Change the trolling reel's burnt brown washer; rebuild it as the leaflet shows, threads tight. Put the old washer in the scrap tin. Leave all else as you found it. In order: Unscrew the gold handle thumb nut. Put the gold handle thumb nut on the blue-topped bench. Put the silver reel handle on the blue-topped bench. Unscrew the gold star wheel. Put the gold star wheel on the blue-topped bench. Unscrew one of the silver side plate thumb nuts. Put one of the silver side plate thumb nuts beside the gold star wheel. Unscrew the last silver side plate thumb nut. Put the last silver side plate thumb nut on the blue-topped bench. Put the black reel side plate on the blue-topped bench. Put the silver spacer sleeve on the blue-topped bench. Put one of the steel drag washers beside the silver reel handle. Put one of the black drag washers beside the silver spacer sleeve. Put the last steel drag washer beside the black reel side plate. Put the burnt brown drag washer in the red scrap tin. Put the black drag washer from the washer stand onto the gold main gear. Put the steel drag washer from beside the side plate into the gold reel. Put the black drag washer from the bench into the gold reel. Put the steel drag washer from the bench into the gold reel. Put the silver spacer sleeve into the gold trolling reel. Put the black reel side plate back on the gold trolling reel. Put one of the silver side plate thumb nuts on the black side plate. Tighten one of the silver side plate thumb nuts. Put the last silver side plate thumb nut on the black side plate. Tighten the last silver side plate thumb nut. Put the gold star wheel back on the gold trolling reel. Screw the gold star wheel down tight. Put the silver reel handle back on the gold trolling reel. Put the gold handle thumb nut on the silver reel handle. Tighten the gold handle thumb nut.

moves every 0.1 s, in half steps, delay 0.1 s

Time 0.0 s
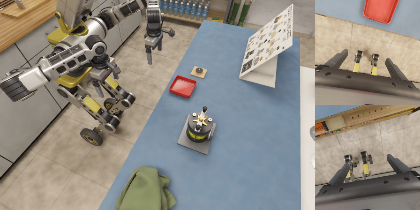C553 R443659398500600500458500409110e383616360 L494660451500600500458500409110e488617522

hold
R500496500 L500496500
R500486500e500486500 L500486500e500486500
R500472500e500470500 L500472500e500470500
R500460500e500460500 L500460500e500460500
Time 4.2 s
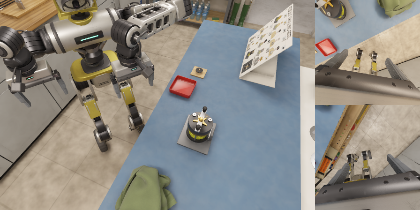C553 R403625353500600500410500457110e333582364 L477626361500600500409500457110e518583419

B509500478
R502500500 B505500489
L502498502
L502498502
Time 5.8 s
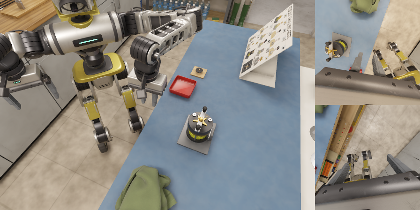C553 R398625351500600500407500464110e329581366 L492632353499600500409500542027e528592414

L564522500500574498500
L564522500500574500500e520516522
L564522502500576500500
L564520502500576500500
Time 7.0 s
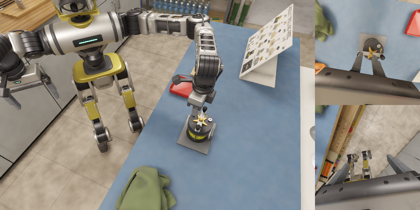C553 R398625351500600500407500464110e329581366 L535647353500600501556500583027e539604424

L524508500498532500500
L510502501500516500500
L504500500
hold
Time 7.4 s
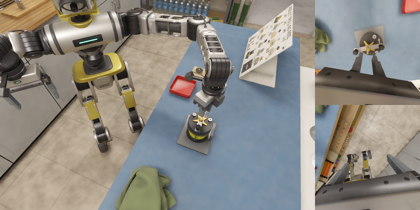C553 R398625351500600500407500464110e329581366 L541649354499600500576500565027e539606425

hold
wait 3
L496522504
L493546509
L497556508
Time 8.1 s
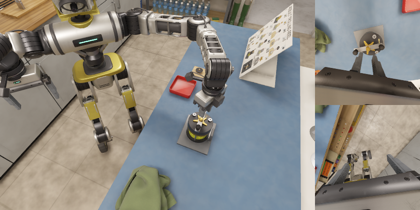C553 R398625351500600500407500464110e329581366 L541651354500600500576500565027e540607425

L498554502
L500542500
L500524500
L500510500
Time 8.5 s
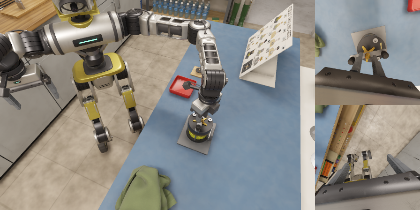C553 R398625351500600500407500464110e329581366 L541663355500600500576500565027e541612427

hold
hold
L500500500500500500473
hold
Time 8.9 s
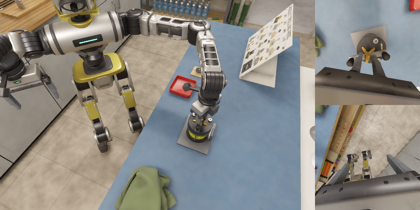C553 R398625351500600500407500464110e329581366 L541664355500600500576500565027e541612427

hold
hold
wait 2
L500500500500454500500e500492502
L500500500500406500500
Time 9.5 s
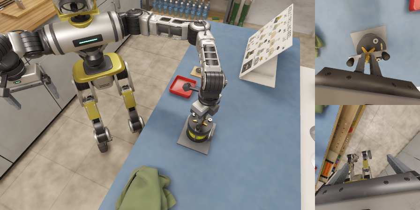C553 R398625351500600500407500464110e329581366 L541664355500600500576500565015e541612427

L500500500500392500500
L500500500500390500500
L500500500500390500500e500494500
L500500500500390500500
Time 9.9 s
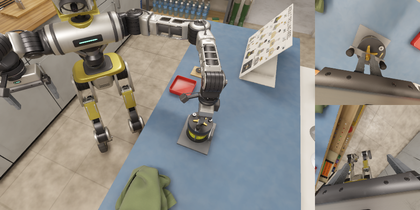C553 R398625351500600500407500464110e329581366 L541664355500600500509500600015e541612427

L500500500500390500500
L500500500500392500500
L500500500500392500500e500492502
L500500500500390500500
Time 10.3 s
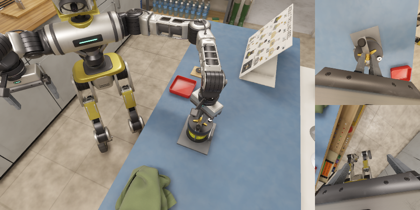C553 R398625351500600500407500464110e329581366 L541664355500600500432500573015e541611427

L500500500502390500500
L500500500502390500500
L500500500500390500500
L500500500500390500500e500492502
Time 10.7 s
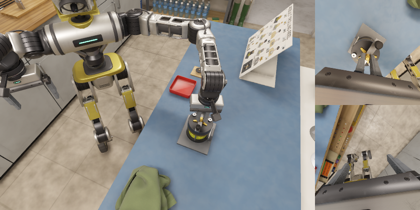C553 R398625351500600500407500464110e329581366 L541664355500600500400500498015e541611427

L500500500500390500500
L500500500500390500500
L500500500500392500500
L500500500500392500500
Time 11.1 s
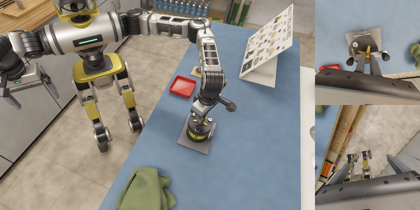C553 R398625351500600500407500464110e329581366 L541664355500600500435500424015e541610427

L500500500500390500500e500494500
L500500500502390500500
L500500500502390500500
L500500500500390500500
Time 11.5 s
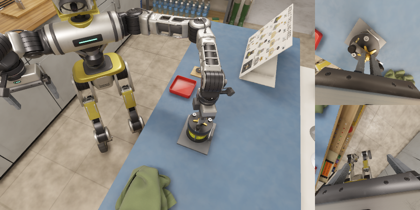C553 R398625351500600500407500464110e328581366 L541664355500600500513500401015e541610427

L500500500500390500500e500494502
L500500500500398500500
L500500500500438500500
L500500500500480500500
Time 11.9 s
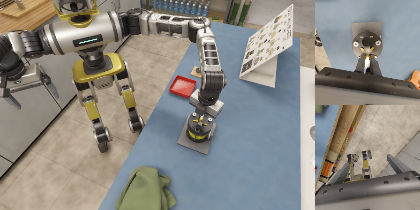C553 R398625351500600500407500464110e328581366 L541664355500600500581500442015e541609427

hold
hold
L500500500500500500510
L500500500500500500508
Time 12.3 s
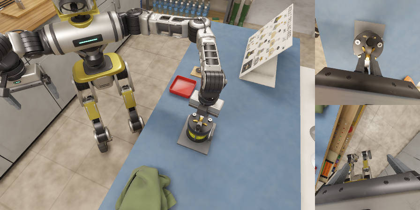C553 R398625351500600500407500464110e329581366 L541664355500600500586500450015e541609427

hold
hold
L500500500500524500500
L500500500500570500500
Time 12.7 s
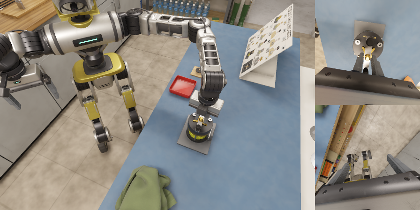C553 R398625351500600500407500464110e329581366 L541664355500600500586500450023e541609427

L500500500500600500500e500500502
L500500500500608500500
L498498500500610500500
L500500500500610500500e500500502
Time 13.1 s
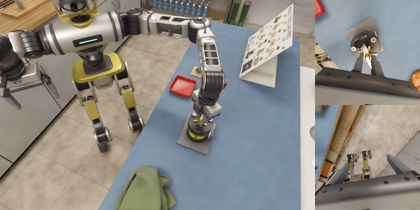C553 R398625351500600500407500464110e329581366 L541663355500600500537500407023e541610427

L500500500500610500500
L500500500500610500500
L500500502500610500500
L502500502500610500500e500494500
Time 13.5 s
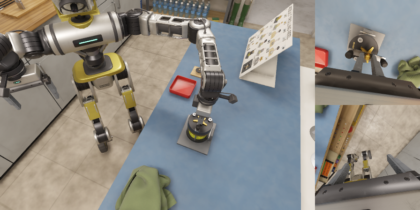C553 R398625351500600500407500464110e329582366 L540663355500600500455500411023e541610427

L500500500500610500500
L500500498500610500500
L500500500500610500500
L502500500500610500500
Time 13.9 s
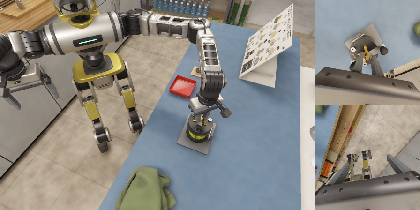C553 R398625351500600500407500464110e329582366 L540664355500600500403500475023e541610427

L500500500500610500500e500498502
L500502500500610500500
L500500500500610500500
L500500500500610500500
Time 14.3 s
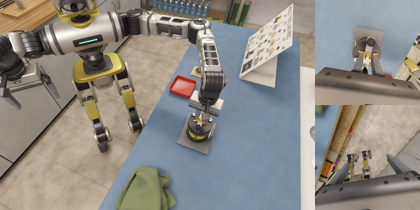C553 R398625351500600500407500464110e329582366 L541664355500600500417500556023e541611427

L500500500500610500500e500496502
L500500500500610500500
L500498498500610500500
L500500500500610500500
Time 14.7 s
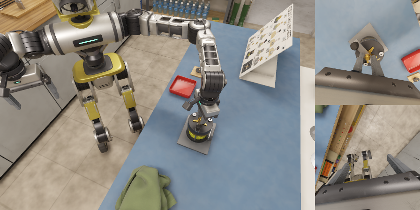C553 R398625351500600500407500464110e329582366 L541663355500600500486500599023e541611427

L500500500500610500500e500498500
L500500500500610500500
L500500498500610500500
L500502500500610500500
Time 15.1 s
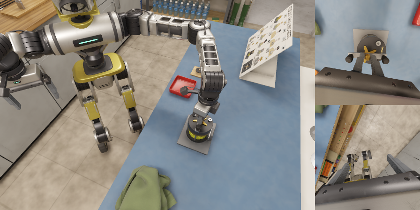C553 R398625351500600500407500464110e329582366 L541663355500600500565500576023e541611427

L500500500500586502500e500498500
L500500502500540502500
hold
hold
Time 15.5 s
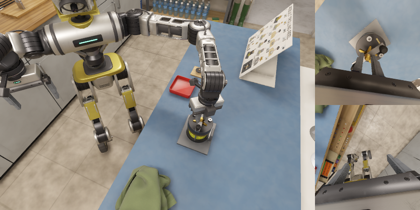C553 R398625351500600500407500464110e329581366 L541664355500600500597500526023e541612427

hold
L500500498500500500487
hold
L500500500
hold
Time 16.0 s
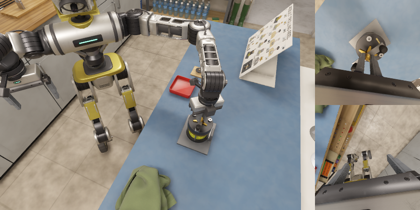C553 R398625351500600500407500464110e329582366 L541664355500600500597500526015e541612427

L500500500500474500500
L500500500500430498495
L500500500500400498500
L500500500500392500500e500496500
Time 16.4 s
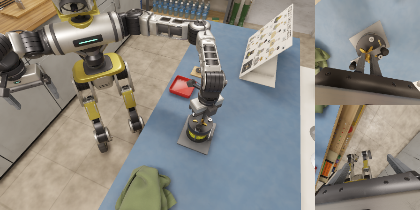C553 R398625351500600500407500464110e329582366 L541664355500600500587500549015e541612427

L500500500500390500500
L500500500500390500500
L500500500500390500500e500498500
L500500500500390500500
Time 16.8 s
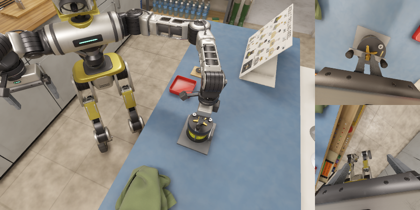C553 R398625351500600500407500464110e329581366 L541664355500600500522500598015e541612427

L500500500500390500500
L500500500500390500500e500494502
L500500500500390500500
L500500500500390500500
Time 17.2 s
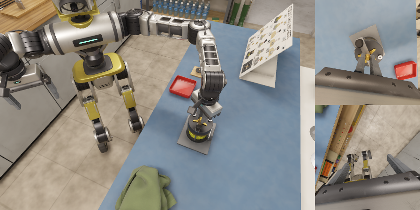C553 R398625351500600500407500464110e329581366 L541664355500600500442500581015e541611427

L500500500500390500500
L500500500500390500500e500494502
L500500500500390500500
L500500500500390500500
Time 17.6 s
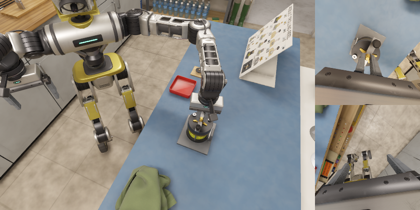C553 R398625351500600500407500464110e329582366 L541663355500600500401500510015e541611427

L500500500500390500500
L500500500500390500500e500494502
L500500500500390500500
L500500500500390500500
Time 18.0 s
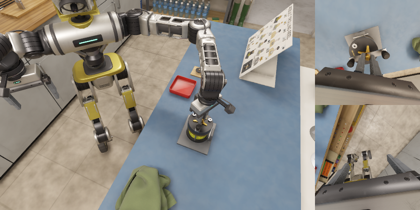C553 R398625351500600500407500464110e329581366 L541663355500600500426500432015e541610427

L500500500500390500500
L500500500500390500500e500494502
L500500500500390500500
L500500500500390500500
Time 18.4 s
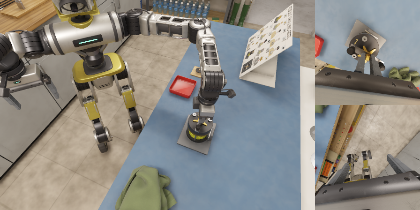C553 R398625351500600500407500464110e329581366 L541663355500600500502500400015e541610427

L500500500500390500500
L500500500500390500500e500494502
L500500500500414500500
L500500500500460500500
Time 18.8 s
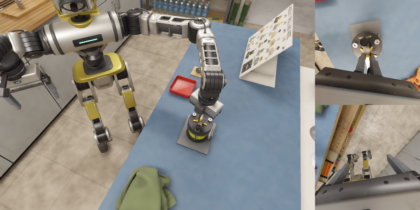C553 R398625351500600500407500464110e328581366 L541663355500600500576500435015e541609427

L500500500500490500500
hold
hold
L500500500500500500510
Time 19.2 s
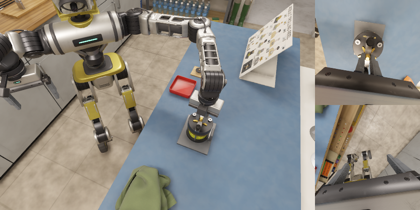C553 R398625351500600500407500464110e328581366 L541663355500600500587500450015e541609427

L500500500500500500508
hold
hold
L500500500500526500500
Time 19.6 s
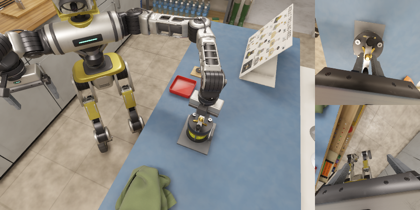C553 R398625351500600500407500464110e328581366 L541663355500600500587500450023e541609427

L500500500500572500500
L500500500500602500500
L500500500500610500500e500500502
L500500502500612500500
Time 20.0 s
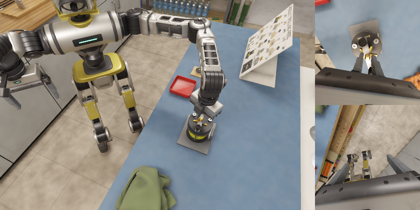C553 R398625351500600500407500464110e328581366 L541663355500600500555500416023e541610427

L500498500500612500500
L500500500500610500500e500500500
L500500500500610500500
L500498500500612500500
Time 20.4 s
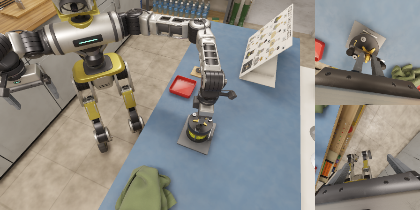C553 R398625351500600500407500464110e329581366 L541663355500600500473500404023e541610427

L500500500500612500500e500500500
L500500500500612500500
L500500500500612500500
L500502500500612500500e500502502
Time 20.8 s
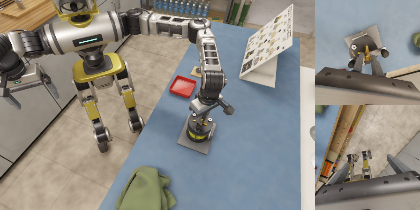C553 R398625351500600500407500464110e328581366 L541663355500600500409500458023e541610427

L500502500500610500500
L500498500500610500500
L500500500500612500500e500500502
L500502500500612500500
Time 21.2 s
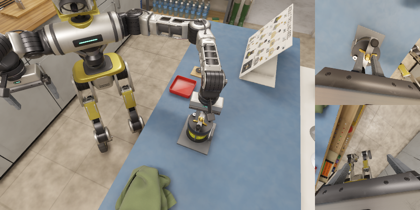C553 R398625351500600500407500464110e329581366 L541663355500600500409500540023e541611427

L500500500500612500500
L500500500500612500500e500500502
L500498498498612500500
L500498498498612500500
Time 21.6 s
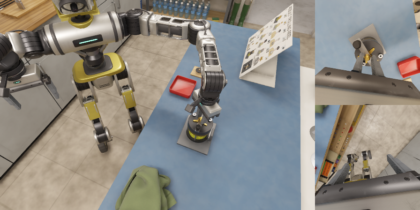C553 R398625351500600500407500464110e329581366 L541664355499600500471499596023e541611427

L500500500500610498500e500498502
L502502500500584498500
L500500500500540500500
hold
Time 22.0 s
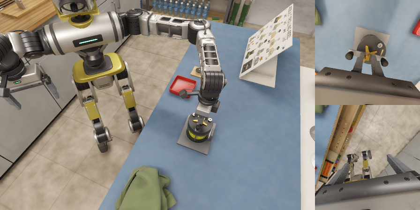C553 R398625351500600500407500464110e329581366 L541663355500600500546500589023e541611427

hold
L500500500500500500486
hold
hold
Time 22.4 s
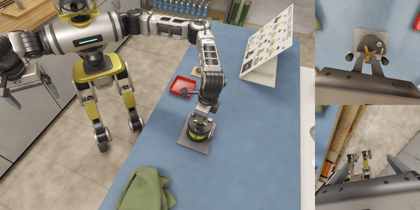C553 R398625351500600500407500464110e329581366 L541663355500600500550500586015e541611427

hold
L500500500500492500500
L500500500500452500504
L500500500500410500500
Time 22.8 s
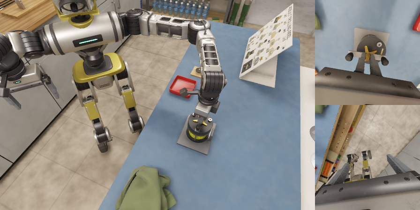C553 R398625351500600500407500464110e329581366 L541663355500600500544500590015e541611427

L500500500500392500500e500494502
L500500500500390500500
L500500500500390500500
L500500500500388500500
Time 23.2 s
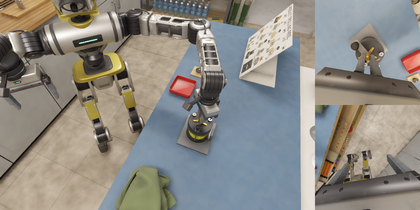C553 R398625351500600500407500464110e329581366 L541663355500600500465500594015e541611427

L500500500500388500500e500494502
L500500500500388500500
L500500502500388500500
L500500502500388500500
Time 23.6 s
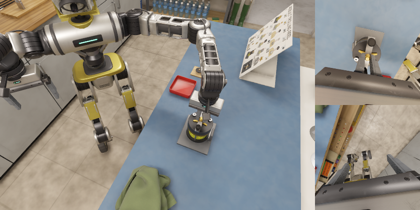C553 R398625351500600500407500464110e329582366 L541663355500600500406500534015e541611427

L500500502500388500500e500496498
L500500500500390500500
L498500500500390500500
L498500500500388500500e500496502
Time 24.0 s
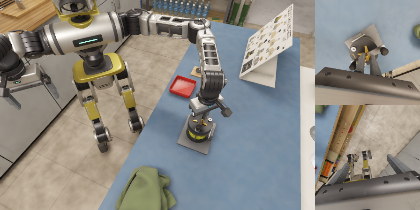C553 R398625351500600500407500464110e329581366 L541663355500600500412500452015e541610427

L498500500500388500500
L498500500500388500500
L498500500500388500500e500498502
L498500500500390502500
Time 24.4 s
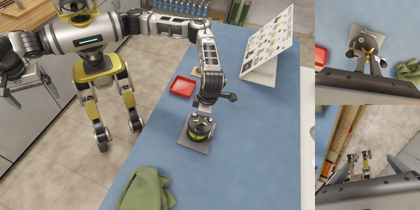C553 R398625351500600500407500464110e329581366 L541663355500600500480500402015e541610427

L498500500500390502500e500494502
L498500500500388500500
L498500500500388500500
L498500500500396500500
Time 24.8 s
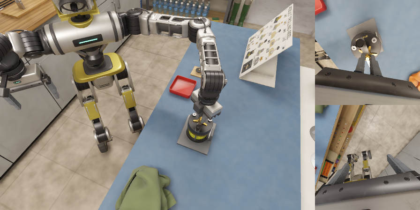C553 R398625351500600500407500464110e329581366 L541663355500600500561500420015e541609427

L500500500500436500500
L500500500500478500500
hold
hold
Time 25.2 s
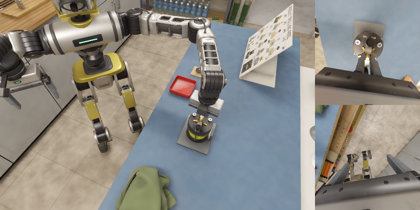C553 R398625351500600500407500464110e328581366 L541663355500600500587500450015e541610427

L498500500500500500510
L498500500500500500508
L500500500500508500500e498490498
L502500500500548500500
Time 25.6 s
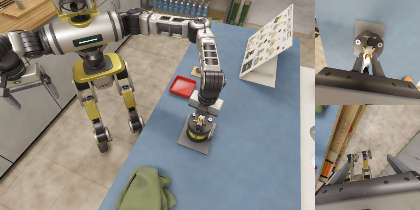C553 R398625351500600500407500464110e328581366 L540663355500600500586500449023e541610427

L500498500500590500500
L500500500500608500500
L500500500500612500500
L500500500500612500500e500496500
